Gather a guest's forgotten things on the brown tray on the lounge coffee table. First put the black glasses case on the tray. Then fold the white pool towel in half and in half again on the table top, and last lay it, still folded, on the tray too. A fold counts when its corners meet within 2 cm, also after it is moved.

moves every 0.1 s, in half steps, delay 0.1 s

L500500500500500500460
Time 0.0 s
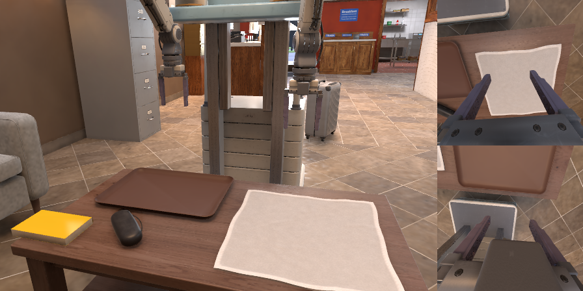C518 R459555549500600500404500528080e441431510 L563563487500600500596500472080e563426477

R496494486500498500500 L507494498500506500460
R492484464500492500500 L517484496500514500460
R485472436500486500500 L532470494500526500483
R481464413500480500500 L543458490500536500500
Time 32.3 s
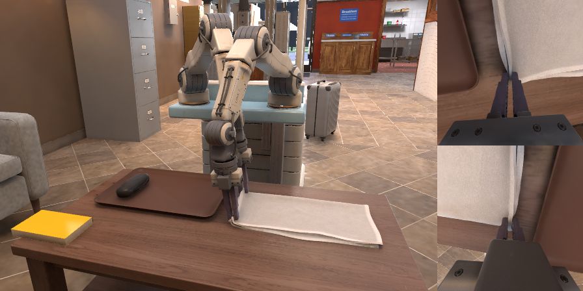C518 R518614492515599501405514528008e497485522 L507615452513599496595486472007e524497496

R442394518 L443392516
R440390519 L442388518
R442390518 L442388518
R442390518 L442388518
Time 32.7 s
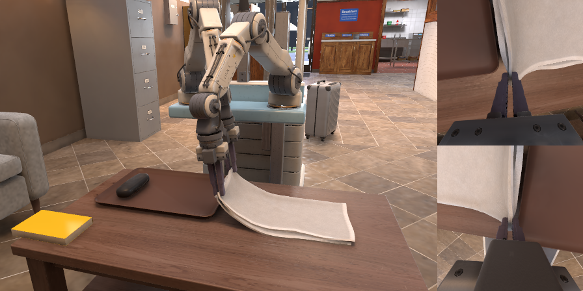C518 R508595495515599500405514528008e488470534 L497596455513599496595486472007e523487504

R442392518 L442390518
R450396517 L450394514
R488418505503500503500 L489416503501500501500
R535446491503500505500 L535446491502500504500
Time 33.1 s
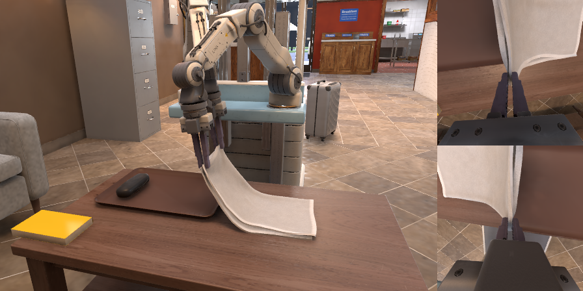C518 R499577498515599501405514529008e481461547 L488577457513599496595486472007e523481510

R578484476 L579484477503500505500
R602512470502500504500 L600512469503500505500
R611530465502500504500 L611530465503500505500
R616538466502500507500 L613538466500500506500
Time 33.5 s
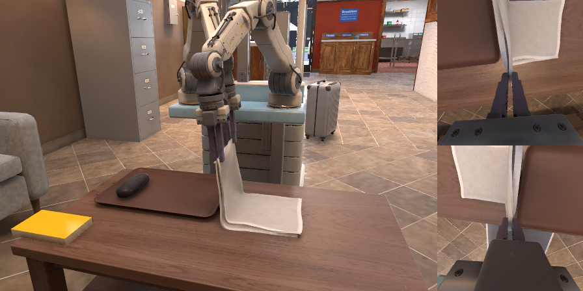C518 R513575494511599502405510529008e487462545 L502576453510599498595490472007e529477509

R613544466502500507500 L611544468500500506500
R609552468502500507500 L609552468502500507500
R600564469502500507500 L602564470503500508500
R591572473502500507500 L591570473502500510500
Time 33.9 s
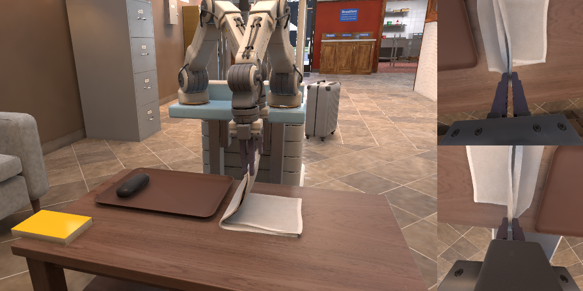C518 R535585487506600504404504529008e503475534 L524586447505600499596495472007e542478502

R572568479502500507500 L572566479502500510500
R553554486500500506500 L551554484
R531532490 L529532491
hold
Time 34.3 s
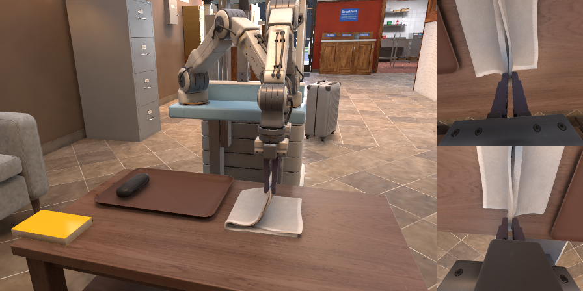C518 R545595484502600505404500529008e511485529 L534595444500600500596500472007e547481497

R504504498500500500500
R500500500 L500500500
hold
hold
R508516494 L514516491
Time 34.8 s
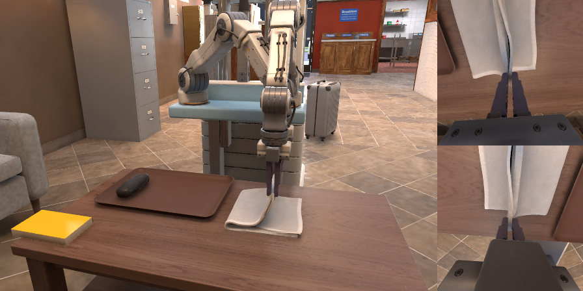C518 R546596484502600505404500529008e513487528 L535596444501600500596499472007e548482496

R520534486 L529534483
R531552480500498500500 L544552475501500501500
R536556478 L549558472
R534554480 L547554475
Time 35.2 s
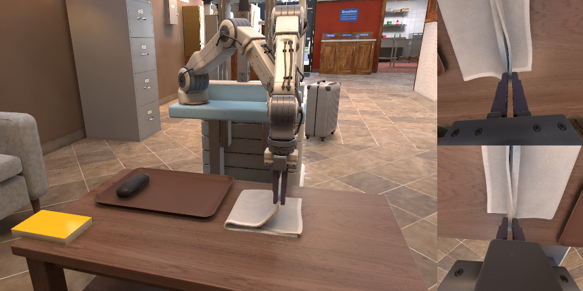C518 R549602481501600505404500528008e515492526 L540603441500600500596500472007e550486493

R533550484 L540548482
R529542488 L532540488
R526536491 L526536491
R518524495 L517524493
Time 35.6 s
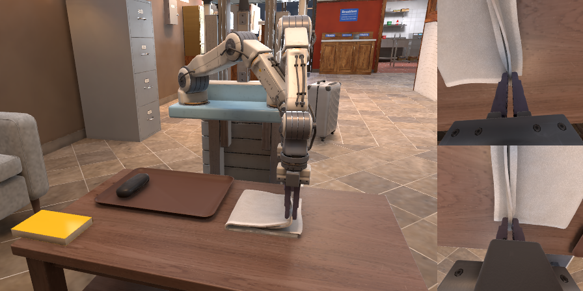C518 R556611478501600505404500528008e520504523 L547612437500600501596500472007e554494487

hold
hold
hold
hold
R500500500500500500540 L500498500500500500540
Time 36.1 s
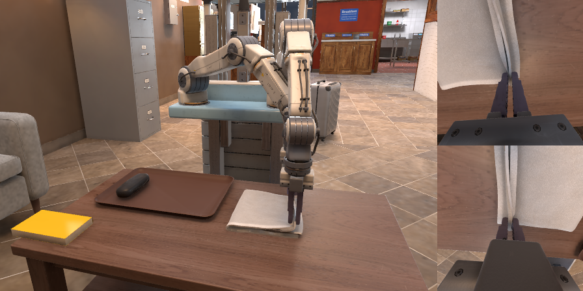C518 R557613478502600505404500528008e521505522 L548613437500600500596500472007e555495486

R500498500500500500540 L500498500500500500540
R500498500500500500536 L500498500500500500537
hold
hold
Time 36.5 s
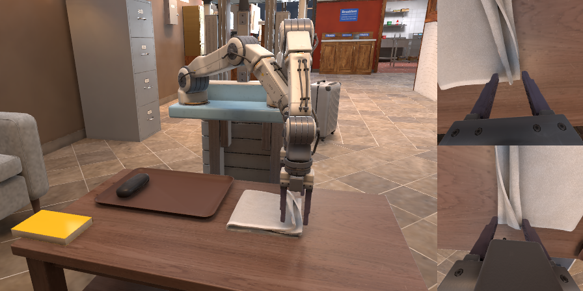C518 R557613478502600505404500528050e521505522 L548613437500600500596500472057e555495486

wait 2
R500498500 L500498500
R499488501 L499488501
R496468502 L496468502
R482452505 L481452507
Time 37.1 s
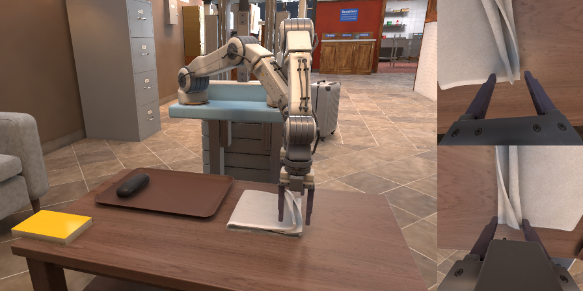C518 R557612478502600505404500528050e520504523 L548612437500600500596500472057e554494487

R461444511499500501500 L458444514
R437458519 L435458522
R419480525496500502500 L415480529
R409502527496500502500 L403502534
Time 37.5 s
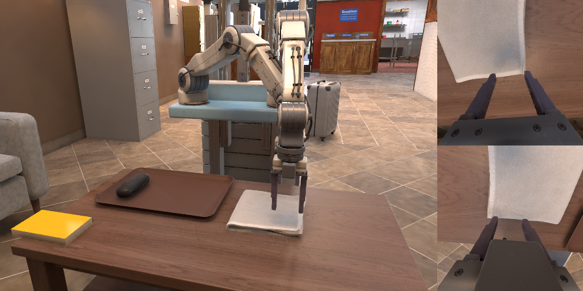C518 R549603480501600504404500528050e515493525 L540604440500600500596500472057e549488491

R408510528495500503500 L399510533
R418512526496500502500 L408512531
R433510521496500502500 L426510526
R455506514 L451506516
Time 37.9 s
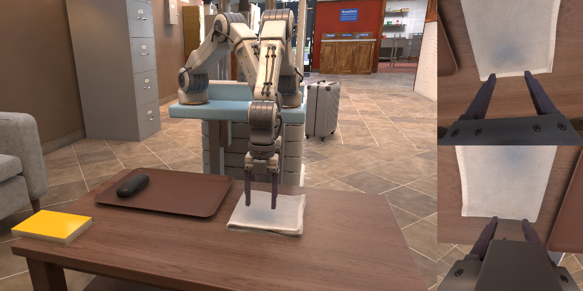C518 R534605485501600501404500528050e508486526 L523605445500600500596500472057e539489494

R478502507
L492502503
L499500501
hold
